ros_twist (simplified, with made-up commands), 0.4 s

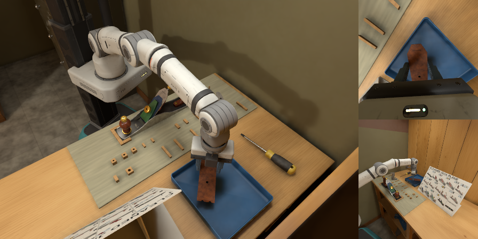R 761 -246 880, 0 0 -100, 89 46 0, 49. Camera 893 -594 1510, -38 54 -75, 81 58 1

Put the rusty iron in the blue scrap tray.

twist: {linear: {x: 0.004, y: 0.002, z: -0.065}, angular: {x: 0.00, y: 0.00, z: 0.00}}
gripper: {position: 0.043}
